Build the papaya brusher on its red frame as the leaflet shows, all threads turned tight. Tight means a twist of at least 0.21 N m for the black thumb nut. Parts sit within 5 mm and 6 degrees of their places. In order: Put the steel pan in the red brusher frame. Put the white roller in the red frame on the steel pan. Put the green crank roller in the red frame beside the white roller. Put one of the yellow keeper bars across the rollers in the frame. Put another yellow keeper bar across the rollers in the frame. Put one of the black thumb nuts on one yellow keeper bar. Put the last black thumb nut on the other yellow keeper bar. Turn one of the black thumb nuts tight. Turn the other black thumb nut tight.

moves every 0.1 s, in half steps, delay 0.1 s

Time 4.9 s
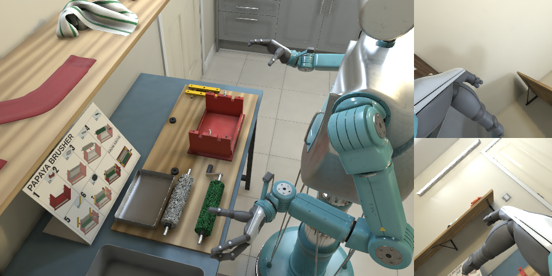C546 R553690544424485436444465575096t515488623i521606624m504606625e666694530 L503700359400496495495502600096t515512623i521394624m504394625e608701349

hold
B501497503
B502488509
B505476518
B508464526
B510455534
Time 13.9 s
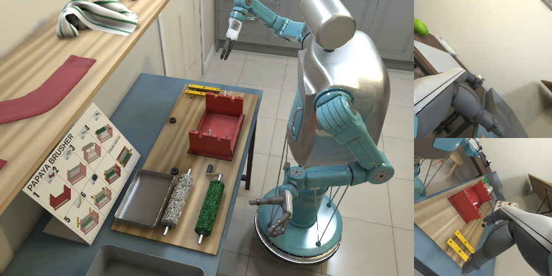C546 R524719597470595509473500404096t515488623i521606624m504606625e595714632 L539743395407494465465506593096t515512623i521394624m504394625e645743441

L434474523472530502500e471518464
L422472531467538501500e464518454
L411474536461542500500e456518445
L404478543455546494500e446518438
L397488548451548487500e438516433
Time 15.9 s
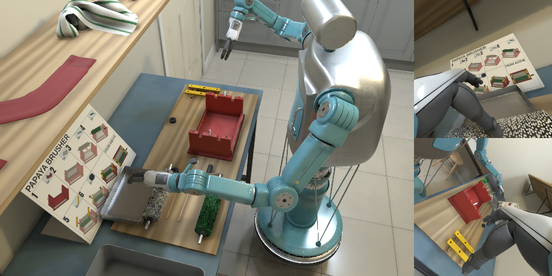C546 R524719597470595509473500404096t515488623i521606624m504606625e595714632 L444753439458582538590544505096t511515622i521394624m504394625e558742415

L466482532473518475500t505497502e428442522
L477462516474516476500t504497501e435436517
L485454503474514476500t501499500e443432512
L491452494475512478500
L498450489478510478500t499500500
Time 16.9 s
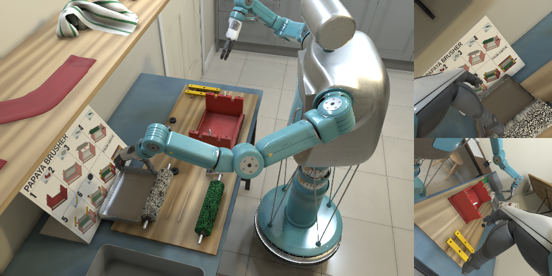C546 R524719597470595509473500404096t515488623i521606624m504606625e595714632 L439733439504600504597497474096t516512623i521394624m504394625e529708422

L510466486491502490500
L508474490493502493500
L504484492497500495500
L502492496498500497500
L502498499
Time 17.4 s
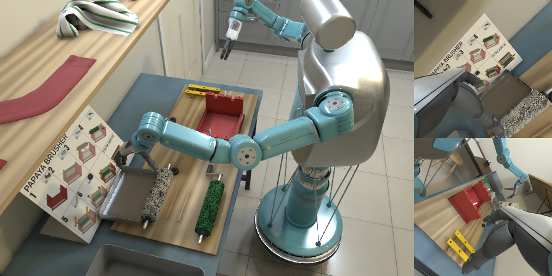C546 R524719597470595509473500404096t515488623i521606624m504606625e595714632 L442726435512599497596488474096t516512623i521394624m504394625e526699423

hold
hold
Rt500501500i500499500m500499500 L500522500t500496501i500501500m500501500
Rt500506501i500494501m500493500 L500550500t500491501i500506501m500507500
Rt500511501i500489501m500488500 L499578498t500487501i500511501m500512500
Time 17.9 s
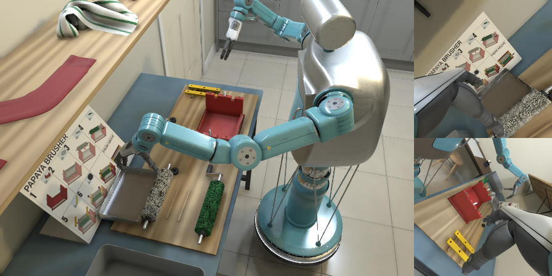C546 R524719597470595509473500404096t515489623i521604625m504606625e595714632 L442729435512599497596488474096t516510623i521395625m504394625e526700423

Rt500515501i500486501m500488500 L499594498i500507501m500512500
Rt500513500i500488500m500488500 L500600500i500505500m500505500
Rt500512500i500489500m500488500 L500594500t500502500i500501500m500499500
Rt500513500i500489500m500488500 L500570500t500498500i500508501m500503500
Rt500513500i500488500m500488500 L500544500t500502499i500502500m500503500
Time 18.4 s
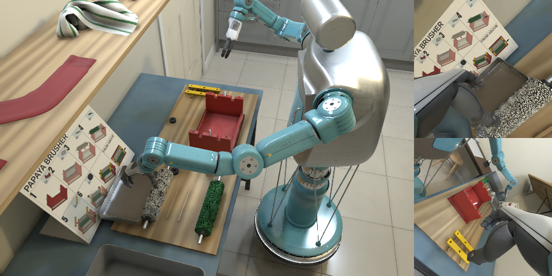C546 R524719597470595509473500404063t515508624i521586626m504587625e595714632 L442753435512599497596487474080t515500625i521405626m504405625e529711424

Rt500511500i500488500m500488500 L500520500i500502500
Rt500503500i500498500m500498500 Lt499502499
Rt501515497i500490498m500495498 Lt500496500i500503500m500503500
Rt500501500i500497500m500497500 Lt500482500i500512500m500507499
Rt500504500i500495500m500497500 Lt500498500i500501500m500501500
